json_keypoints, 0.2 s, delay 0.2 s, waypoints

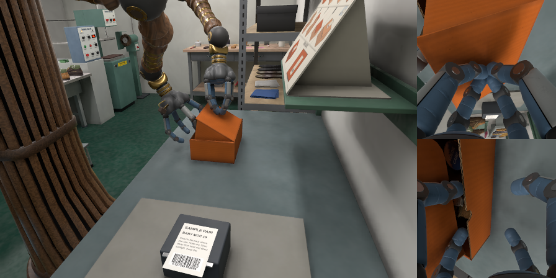R 548 70 72, 51 -2 -86, -56 75 -35, 96, tips 0 -56 179, 60 0 179, 0 59 178, -59 0 179. L 662 87 153, 4 -38 -92, 76 61 -22, 7, tips 0 13 180, 8 0 177, -2 -13 179, -13 0 179. Base. Camera 757 -877 500, -13 89 -44, 99 13 -4
{"right": {"points": [486.4, 72.9, 174.7, 580.0, 26.3, 92.1, 515.5, 113.6, 51.2], "thumb": [0.0, -56.2, 178.9], "index": [59.7, -0.1, 179.0], "middle": [-0.1, 59.4, 178.5], "ring": [-58.9, -0.3, 178.7]}, "left": {"points": [657.3, 132.6, 264.0, 672.4, 94.7, 150.4, 652.1, 78.4, 156.2], "thumb": [0.0, 12.9, 179.6], "index": [8.0, -0.2, 176.6], "middle": [-1.6, -13.4, 179.3], "ring": [-12.8, 0.1, 179.3]}, "base": [0.0, 0.0, 0.000]}

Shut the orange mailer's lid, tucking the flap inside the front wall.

{"right": {"points": [465.4, 75.4, 186.7, 561.9, 26.2, 107.0, 494.6, 117.1, 62.2], "thumb": [0.0, -61.7, 178.7], "index": [59.4, -0.2, 179.0], "middle": [-0.1, 59.1, 178.5], "ring": [-59.6, -0.9, 178.7]}, "left": {"points": [649.7, 130.4, 245.2, 662.9, 92.1, 131.6, 644.1, 77.8, 136.8], "thumb": [0.0, 11.7, 179.0], "index": [16.9, -0.6, 180.8], "middle": [1.2, -11.1, 178.9], "ring": [-11.1, 0.1, 178.8]}, "base": [-0.1, 0.0, 0.000]}
